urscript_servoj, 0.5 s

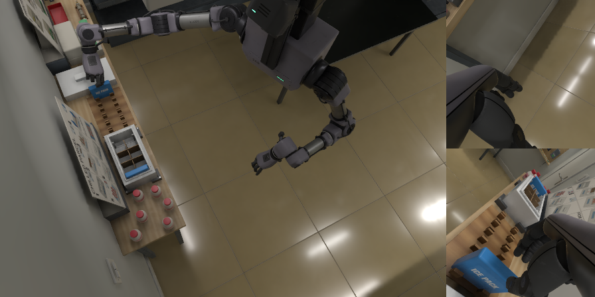R joints 32 56 56 86 -87 -98, 494 -633 1005, 28 -9 -96, 40 92 3, 31, tips 15 24 124, 23 70 126, 5 70 125, -11 40 66, -27 38 59. L joints -24 24 128 -150 85 150, 241 204 872, -22 25 -94, -67 66 33, 96, tips 15 12 123, 26 -105 124, 5 -106 125, -16 -106 122, -40 -102 103. Torso joints 527. Base. Camera 855 296 2369, -33 -18 -93, -63 77 7
servoj([0.5508, 0.9781, 0.9758, 1.5004, -1.5178, -1.7083]) # right
rq_move(173) # right
set_thumb([0.015, 0.024, 0.124]) # right
set_index([0.023, 0.070, 0.126]) # right
set_middle([0.005, 0.070, 0.125]) # right
set_ring([-0.011, 0.040, 0.066]) # right
set_little([-0.027, 0.038, 0.059]) # right
servoj([-0.4181, 0.4179, 2.2366, -2.6201, 1.4872, 2.6179]) # left
rq_move(0) # left
set_thumb([0.015, 0.012, 0.123]) # left
set_index([0.026, -0.105, 0.124]) # left
set_middle([0.005, -0.106, 0.125]) # left
set_ring([-0.016, -0.106, 0.122]) # left
set_little([-0.040, -0.102, 0.103]) # left
set_torso([0.527])
set_base([0.000, 0.000, 0.0000])

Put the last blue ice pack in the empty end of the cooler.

servoj([0.5951, 0.9337, 0.8880, 1.4501, -1.5197, -1.7775]) # right
rq_move(164) # right
set_thumb([0.015, 0.022, 0.124]) # right
set_index([0.023, 0.071, 0.126]) # right
set_middle([0.005, 0.072, 0.125]) # right
set_ring([-0.012, 0.040, 0.065]) # right
servoj([-0.4171, 0.4180, 2.2362, -2.6200, 1.4878, 2.6180]) # left
set_base([0.000, 0.000, -0.0002])
